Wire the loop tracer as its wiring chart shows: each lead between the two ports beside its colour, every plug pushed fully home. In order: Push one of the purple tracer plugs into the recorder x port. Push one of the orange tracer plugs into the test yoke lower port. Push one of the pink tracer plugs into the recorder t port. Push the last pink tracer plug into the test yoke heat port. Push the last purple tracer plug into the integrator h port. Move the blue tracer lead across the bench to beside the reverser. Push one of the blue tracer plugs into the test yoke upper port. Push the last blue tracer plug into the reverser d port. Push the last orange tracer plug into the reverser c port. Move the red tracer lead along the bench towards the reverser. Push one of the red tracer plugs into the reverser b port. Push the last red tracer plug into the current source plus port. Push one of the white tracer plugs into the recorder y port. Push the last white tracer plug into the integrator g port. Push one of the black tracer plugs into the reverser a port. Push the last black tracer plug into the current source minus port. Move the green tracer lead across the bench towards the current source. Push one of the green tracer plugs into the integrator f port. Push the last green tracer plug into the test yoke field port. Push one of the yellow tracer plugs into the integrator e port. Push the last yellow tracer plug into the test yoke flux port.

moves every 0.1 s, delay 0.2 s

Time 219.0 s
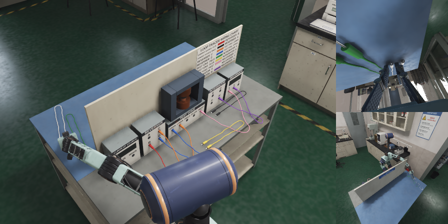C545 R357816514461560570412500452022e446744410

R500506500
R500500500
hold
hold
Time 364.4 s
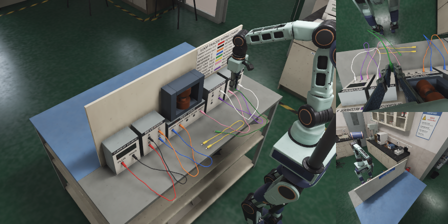C545 R589746539501600499434500425011e653640493

R499551519508504508500
R497551519508504508500
R494552520508504508500
R491552520507504507500
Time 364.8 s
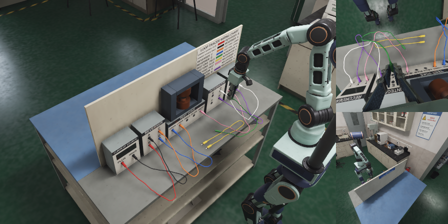C545 R590768548491599509429500429011e651643500

R489547520506503505500
R488545520505502504500
R486537521
R486527520
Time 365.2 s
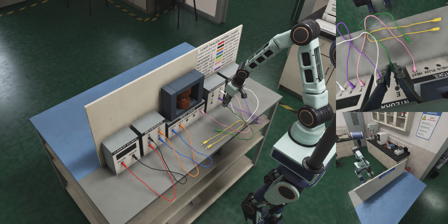C545 R586790556483597518426500433011e642650512

R486519518
R488511514
R493505507501500501500
hold
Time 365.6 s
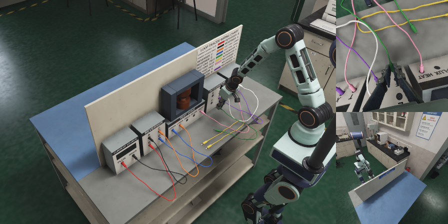C545 R581802564482596520426500433011e631659521

hold
hold
R497500503
R494499505
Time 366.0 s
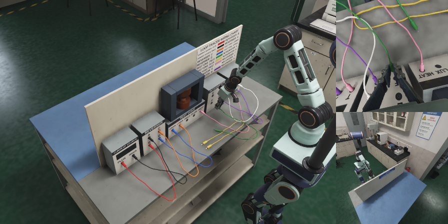C545 R580802565481596521426500433011e630661522

R493499507
R493500507
R493500507
R493500508
